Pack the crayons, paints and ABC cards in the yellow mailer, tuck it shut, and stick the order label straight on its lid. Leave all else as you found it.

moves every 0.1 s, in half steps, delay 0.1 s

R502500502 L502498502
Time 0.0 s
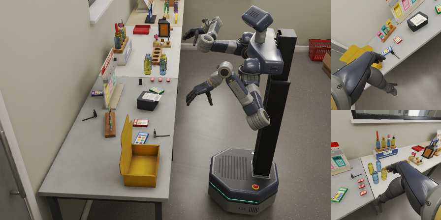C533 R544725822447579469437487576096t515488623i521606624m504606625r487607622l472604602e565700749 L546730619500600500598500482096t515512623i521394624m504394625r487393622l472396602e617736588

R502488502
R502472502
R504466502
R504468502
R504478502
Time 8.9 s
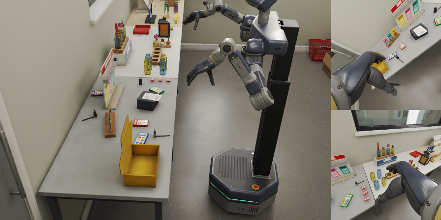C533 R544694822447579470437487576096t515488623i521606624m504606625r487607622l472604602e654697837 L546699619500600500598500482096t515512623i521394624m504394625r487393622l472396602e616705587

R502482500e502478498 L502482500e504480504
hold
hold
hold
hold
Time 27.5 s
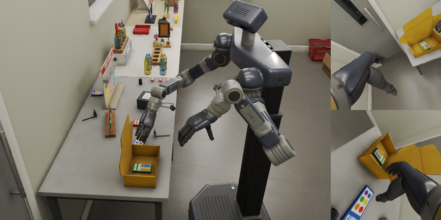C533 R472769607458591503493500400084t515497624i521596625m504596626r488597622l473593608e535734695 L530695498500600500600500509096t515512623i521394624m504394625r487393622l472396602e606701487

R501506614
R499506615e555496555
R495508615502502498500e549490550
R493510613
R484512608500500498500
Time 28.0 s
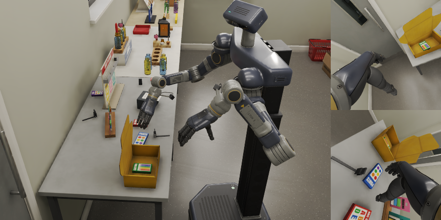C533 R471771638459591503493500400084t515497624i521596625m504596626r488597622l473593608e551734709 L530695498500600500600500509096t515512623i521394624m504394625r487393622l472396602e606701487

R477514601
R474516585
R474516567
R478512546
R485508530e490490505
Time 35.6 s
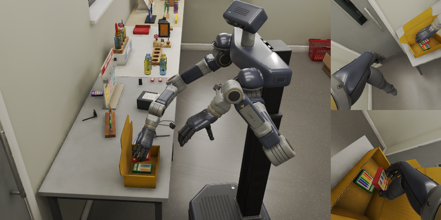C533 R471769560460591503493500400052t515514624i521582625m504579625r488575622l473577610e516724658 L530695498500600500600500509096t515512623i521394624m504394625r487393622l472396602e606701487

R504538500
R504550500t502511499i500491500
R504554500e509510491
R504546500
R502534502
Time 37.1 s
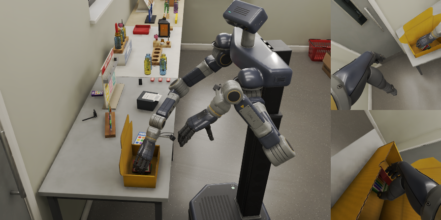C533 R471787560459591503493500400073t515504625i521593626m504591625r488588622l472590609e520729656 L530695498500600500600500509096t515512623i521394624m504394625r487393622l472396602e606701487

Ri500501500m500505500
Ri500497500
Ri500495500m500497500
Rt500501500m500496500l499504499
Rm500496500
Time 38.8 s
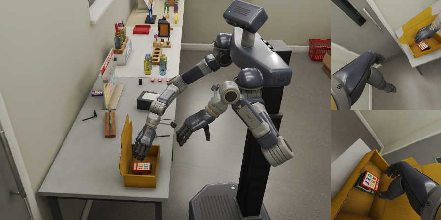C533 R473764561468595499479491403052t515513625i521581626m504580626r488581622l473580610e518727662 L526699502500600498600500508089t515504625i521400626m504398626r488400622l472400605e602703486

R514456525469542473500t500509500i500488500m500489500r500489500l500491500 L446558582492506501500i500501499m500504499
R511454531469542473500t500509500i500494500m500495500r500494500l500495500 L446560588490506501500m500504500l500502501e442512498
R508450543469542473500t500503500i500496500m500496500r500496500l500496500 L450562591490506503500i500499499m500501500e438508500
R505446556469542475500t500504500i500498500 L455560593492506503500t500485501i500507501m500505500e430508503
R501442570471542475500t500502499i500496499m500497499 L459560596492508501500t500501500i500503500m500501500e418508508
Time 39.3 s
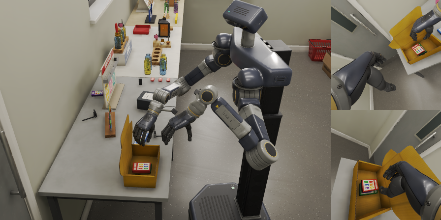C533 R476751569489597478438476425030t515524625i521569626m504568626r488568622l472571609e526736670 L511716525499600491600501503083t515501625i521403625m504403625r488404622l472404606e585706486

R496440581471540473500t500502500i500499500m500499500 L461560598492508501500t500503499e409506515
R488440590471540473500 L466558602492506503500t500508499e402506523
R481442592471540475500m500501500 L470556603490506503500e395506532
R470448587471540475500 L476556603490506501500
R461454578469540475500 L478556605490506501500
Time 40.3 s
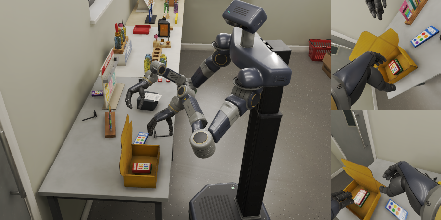C533 R460726606497575434400495499026t515526625i521567626m504568625r488567622l472570609e534741678 L493749580496596474599501489082t515502624i521405625m504405625r488404622l472404606e533712517

R483494514491512493500 L461556598492508501500e449510597
R493496507496508496500 L455556595492508501500e459508596
L446556590490508503500e467506598
L440552584490508503500e475504597
L437548576492508501500e483500592
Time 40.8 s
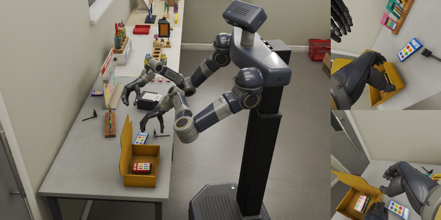C533 R456724609495571430400501508026t515526625i521567626m504568625r488567622l472570609e534740678 L482764604493593465599501483082t515502624i521405625m504405625r488404622l472404606e523714539

L442542564494506501500e489496579
L448532549496504502500e494496567
L461522532498504502500e499496548
L474512519
L487504507500502502500
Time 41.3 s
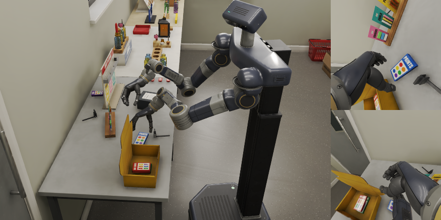C533 R456725609495571430400501508026t515526625i521567626m504568625r488567622l472570609e534740678 L467775620491591459598500478082t515502624i521405625m504405625r488404622l472404606e520713560

L496500500
R502498498
hold
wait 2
R504498496 L504498498
hold
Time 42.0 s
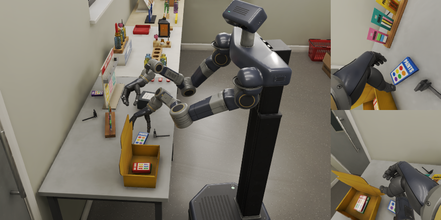C533 R456724609495571430400501508026t515526625i521567626m504568625r488567622l472570609e534740678 L465775621490591459597500477082t515502624i521405625m504405625r488404622l472404606e520713562

R504498496 L504498498
hold
hold
hold
L502516498t500499500i500501500r500504500l500503501
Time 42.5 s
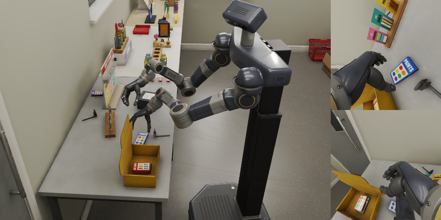C533 R456724608495571430400500508026t515526625i521567626m504568625r488567622l472570609e534740678 L465775621490591459597500477082t515502624i521405625m504405625r488404622l472404606e520713562

L504534498t500494501i500504501m500502500r500506500l500505502
L504542500t500497500i500504500m500503500r500503500l500502501
L504544498t500496500i500505500m500505500r500503500l500503501
L504540498m500505500r500502500
L504534500t500499500i500499500m500501500
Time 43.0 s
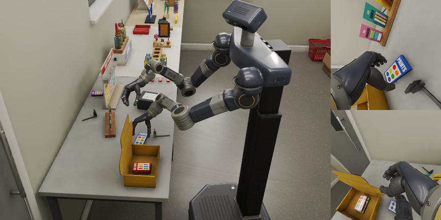C533 R456724608495571430400500508026t515526625i521567626m504568625r488567622l472570609e534740678 L466785621490591459597500477073t515497625i521410625m504408625r488409621l472408608e522717563

L502524500t500496500i500502500m500501500
L502518500t500498500i500501500m500501500
L502510498t500498500i500502500
Lt500501500i500499500m499500500
Li500500499m500501500
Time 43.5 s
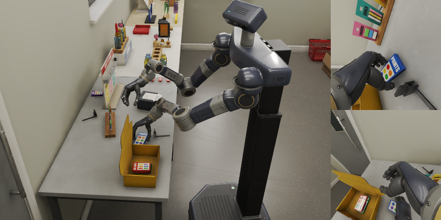C533 R456724608495571430400500508026t515526625i521567626m504568625r488567622l472570609e534740678 L466791621490591459597500477068t515495625i521412625m504411625r488411622l472410609e524719565

Lt500497500i500504500m500504500r500504500l500506501
Lt500490500i500512500m500512500r500512500l500514501
Lt500490500i500514501m500512500r500512500
Lt500490500i500511500m500512500r500511500l500504500
Lt500502500i500501500m501500500l500502499
Lt500496499i500501499m500499499
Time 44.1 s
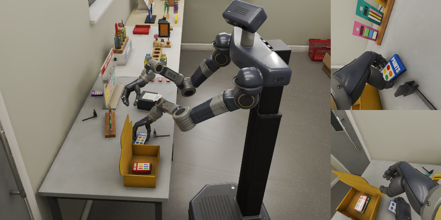C533 R456724608495571430400500508026t515526625i521567626m504568625r488567622l472570609e534740678 L466791621490591459597500477052t515489625i521422626m504422626r488424622l472422610e524719565

Lt500491499i500503499m500500499
Lt500487498i500505499m500503499
Lt500490499
Lt501489499i500508499m500506499r500502500l500502500
Li500509499
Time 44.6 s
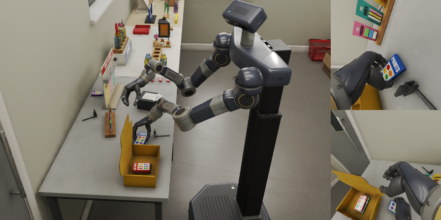C533 R456724608495571430400500508026t515526625i521567626m504568625r488567622l472570609e534740678 L466791621490591459597500477051t515487624i521421625m504421625r488427622l472425609e524720565

Lr500502500
Lt500489499
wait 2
L504480498e491488495
L506460497
L512446497
L524442496t501488499i499508499m500501500
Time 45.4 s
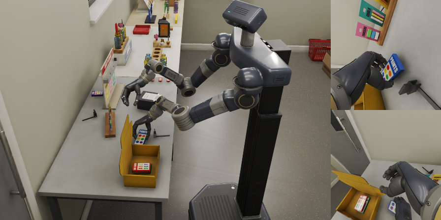C533 R456724609495571430400501508026t515526625i521567626m504568625r488567622l472570609e533740678 L466785621490591459597501477049t515487624i522422625m504424624r488428622l472426609e522717562

L543434486500498500500
L556432475500496498500e492484459
L543440444500494498500e494482440
L522452414500490500500e501488422
L502468395498488500500e510494413
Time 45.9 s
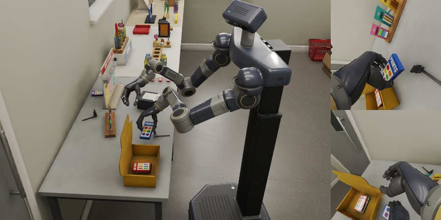C533 R457724609495571430400500507026t515526625i521567626m504568625r488567622l472570609e534740678 L476770614491591459598500480049t515487624i521421625m504424625r488428622l472426609e520713552

L489484389498490498500e520496410
L485494387500492498500e527496409
L489502387500492500500e536498410
L494506390498492500500e540498416
L496506398498494500500e543498426
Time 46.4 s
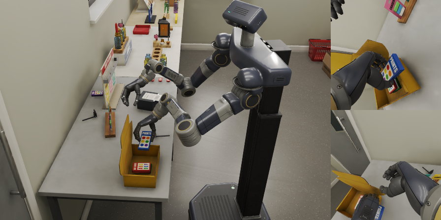C533 R456724608495571430400501508026t515526625i521567626m504568625r488567622l472570609e533740678 L474766584495591459599500488049t515487624i521421625m504424625r488428622l472426609e527712527

L498506412500496500500e540496438
L499508428500496500500e535496450
L499504448
L501502466
L501500486
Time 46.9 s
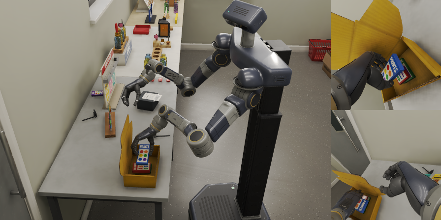C533 R457724608495571430400500508026t515526625i521567626m504568625r488567622l472570609e533740678 L473768562497591458600500492049t515487624i521421625m504424625r488428622l472426609e537712511

hold
hold
L502498500
L502500500
L502514500
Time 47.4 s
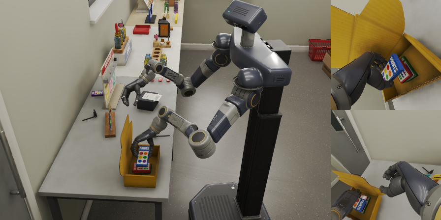C533 R456724608495571430400500508026t515526625i521567626m504568625r488567622l472570609e533740678 L473768560497591458600500492049t515487624i521421625m504424625r488428622l472426609e538712510

L502528502
L502538502
L502542500
L502534500e501510506
L502524502
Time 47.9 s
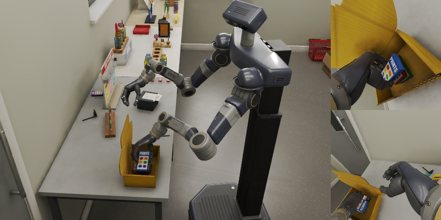C533 R456724608495571430400500508026t515526625i521567626m504568625r488567622l472570609e533740678 L473778560497591458600500493049t515487624i521421625m504424625r488428622l472426609e539716511

L500518500
L502516500t501491499i499507499m501501500
L504510500t500497500i500502500
Lt500501500i500499500m500499500r500499500l500499500
Lt500502500i500498500m500498500r500497500l500497500
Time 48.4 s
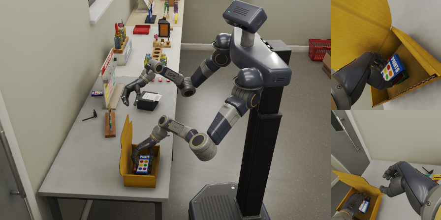C533 R457724608495571430400500508026t515526625i521567626m504568625r488567622l472570609e533740678 L473782560496591458600501492050t515488624i522421625m504424624r488428622l472426609e540717512

L502502500t500503500i500497500m500496501r500496500l500496500
Lt500504500i500496500m500495501r500495500l500495500
Lt500508500i500491500m500487501r500485500l501487500
Lt500506500m500488500r500485500l500486499
Lm500493500r500489500
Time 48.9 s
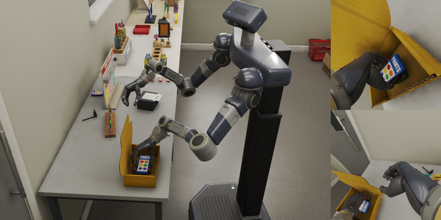C533 R456724608495571430400501508026t515526625i521567626m504568625r488567622l472570609e533740678 L473782560497591458600500493065t515494624i522413625m504414625r488417622l472414609e540717512

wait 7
L502498502
hold
hold
hold
R504514498 L502480500
R506530495500502500500 L502458500
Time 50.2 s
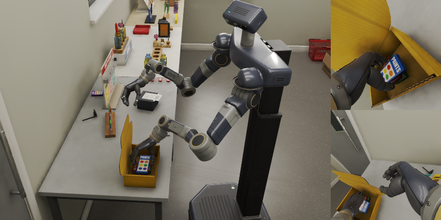C533 R456725608495571430400500508026t515526625i521567626m504568625r488567622l472570609e534741678 L473781560497591458600500492071t515497624i522410625m504410625r488410622l472408608e540717512

R506540495500504500500 L503440494504500500500e500474482
R505542493 L504428482512500499500t500495500i499504500m500504500r500504500l501508501e513466467
R506536495500502500500 L508426459526500498500t500487500i499512500m500512500r500512500l501516501e545470441
R506524495500502500500 L510430437538498496500i500512500m500512500l500515501e577478426
R504510498 L507434421548498495500t500489500i500512500m500512500r500512500l500513500e598484428
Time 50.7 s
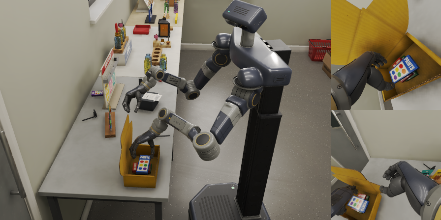C533 R457735607494571430400501510026t515526625i521567626m504568625r488567622l472570609e540745676 L473766556497595468600500492062t515492624i521415625m504414625r488414622l473416609e544711504

L500434414554500497500t500490500i500512500m500512500r500512500l500505500e601486440
R502500502 L494432412556498497500t500491500i500507500m500510500r500507500l500505500
L486430415556498497500t500492500i500505500m500505500r500506500l500503500
L472434420558498496500t500497500i500503500m500503500
L459442426558498496500t500500499i500502500m500501500
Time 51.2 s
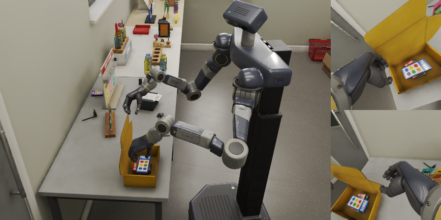C533 R458736606493571430401501510026t515526625i521567626m504568625r488567622l472570609e541746676 L472748534501599517600500494030t515476624i521430625m504431625r488430622l473429609e568708489

L446458435554500499500t500496499i500504500m500503500
L439472446548500499500t500498500i500501500m500501500
L440482458540500498500t500494499i500503499
L447490469532500497500t500501501i500499500m500499500
L462496480524498498500
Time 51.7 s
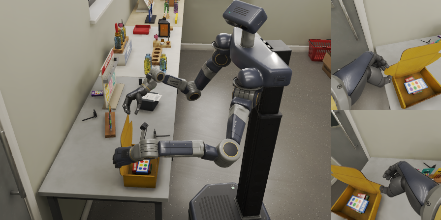C533 R457736606493571430401501510026t515526625i521567626m504568625r488567622l472570609e541746676 L455736517503577563600500494022t515471624i521435625m504433625r488432622l473430609e554709496

L475498486516498500500
L489498493
hold
L502498502
hold
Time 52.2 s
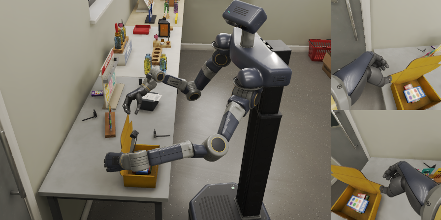C533 R457736606493571430401501510026t515526625i521567626m504568625r488567622l472570609e541746676 L450735515503571571600501495026t515474625i521433625m504433625r488432622l473430609e549707499

hold
hold
R500500504
L502498504
R500498504
hold
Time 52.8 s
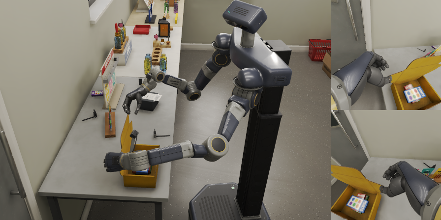C533 R457736607493571430401501510026t515526625i521567626m504568625r488567622l472570609e541746676 L450736515503571571600500495026t515474625i521433625m504433625r488432622l473430609e549708499

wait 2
R501510492 L504508516
R500524480500502500500t500503500i500497500m500497500r500497500l500497500 L503522528t500497500i500503500m500503500r500503500l500503500e504510502
R499532470t500505499i500497499m500499500 L501530534t500494499m500501500
R497534468t500503500i500497500m500497500e501502492 L502532538t500497500m500502500
R499532468t500503499i500498499m499500500e499502494 L504532538m500501500
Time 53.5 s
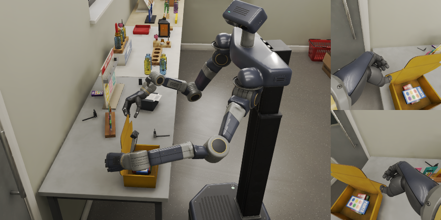C533 R457741603493571430401501511022t515528624i521565625m504566625r488565622l472568609e542747674 L450740520503571571600500495022t515472625i521435626m504434625r488434622l473432609e550710499

R499530472t500506498i500496499m500499499r500495500l500495500 L503528534t500497500i500504500m500504500r500505500l500504500
R500524478t500504500i500495500m500495500r500494500 L505522528t500495500i500505500m500505500r500506500l500505500
R500516484t500502501i500497501m500496501r500494500l500495500 L504516520t500495500i500505500m500505500r500506500l500505500
Ri500498501m500496501r500494500l500495500 L503508510t500495500i500506500m500505500r500506500l500505500
R502500500t500503500i500495500m500495500r500494500l500495500 Lt500495500i500506500m500505500r500506500l500505500
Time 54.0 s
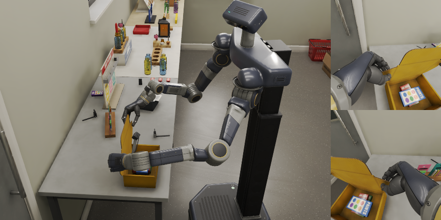C533 R456749595493571430401501511012t515534624i521560625m504562626r488559622l472562609e542747672 L451748527503571571600500495010t515466625i521441626m504440625r488441622l472438609e552716501

Rt500504500i500494500m500494500r500494500l500495500 Lt500495500i500506500m500505500r500506500l500505500
Rt500505500i500494500m500494500r500495499l500495500 Lt500495500i500506500m500505500r500506500l500505500
Rt500504500i500494500m500494500l500495500 Lt500498500m500505500r500501499l500505500
Rt499500500i500496500m500497500r500499499l501496500 Lt500496499i500503499m500500499r500502499l500506500
Rt500504498i500498498m500500499r500499499l501496500 L502498504t500492497i500504498m500500499r500502499
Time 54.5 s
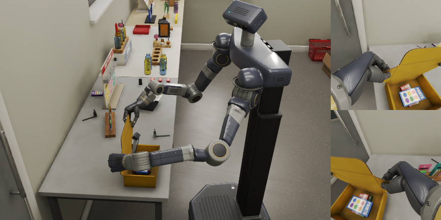C533 R456748595493571430401501511002t515537625i521554626m504554626r487553622l472555609e542747672 L450748527503571571600500495001t515462625i521447626m504446626r487447622l472445609e552716501

Rt501509497i500497498m500500499r500498499 Lt501487495i499505497m500501498
R502500502500502502500t501513495i500496497m500499498r500499500 L502498504500498500500t501486495i499504498
R506498501500512502500t501511496 L506500503500490500500i500504498
R510498501500522500500i499495498m500498499r500498499 L512500501500478500500t501487496i500504498
R514498499500532500500t501510497l500499499 L516500502500466498500i500504498
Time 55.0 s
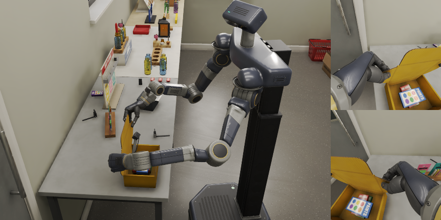C533 R456749595488571431401500517000t515539624i521553625m504553624r487553622l472551610e544749670 L451748528499571571600500501000t515462625i521449626m504447624r487447622l472449609e556718499

R516500496500540500500 L518500504500458498500
R518500494498544500500r501498499 L519500506500456500500e559510482
R518500494498546500500i500496499l501499500 L517500508500456500500i500503498r501503499
R515500493500546500500 L517500510500456500500
R513500491500546500500 L515500513500456500500
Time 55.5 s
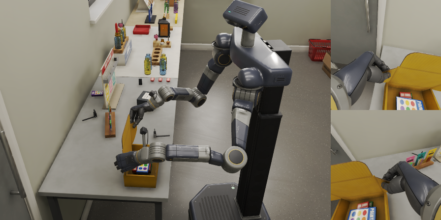C533 R459749594465571439413500549000t515538624i520552625m504553625r487553622l472552609e547750664 L454748528475571566593500536000t515462625i521449626m504447624r487446622l471449609e569721496

R513498489500546498500 L516500517500456500500
R513500487500546498500l502497499e464478455 L514500519500456500500
R511500485500544500500e463476453 L512500519500456500500t502487495i499503498l502502499
R509500485500542500500 L510500519500456500500
R509498485500536500500 L510500517502462500500
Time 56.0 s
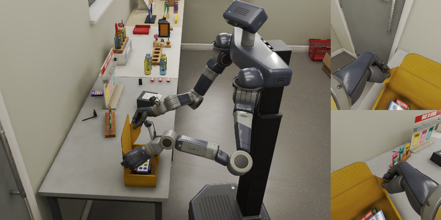C533 R461749592443571459442500581000t515539624i521553626m504553625r488553621l473551609e540746653 L456748530450571550571500570000t515462625i521449626m504447624r488447622l472449609e575729500

R508498483500526500500t501509497i500494497l501499500 L510500519502472500500
R508500477500514500500 L510500525500484500500i500504498l501500500
R509500471 L513500531
R520504474498500498500 L521506528t502489496i500507497
R530510479t500506498i499490497l499500500 L531512525e521512508
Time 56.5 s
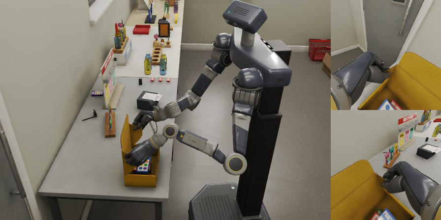C533 R462749588435571473461499592000t516541624i521557626m504553625r488551621l474550609e536741642 L459748533439570537553501585000t515460624i520446627m504447624r488449621l473450609e573738509

R541518484 L538520516
R545524488 L541526512t499490496i500509496
R545534490 L543534510
R541540492 L541542510
R540544494t498506498i499486496r500501500 L537548509e548516520
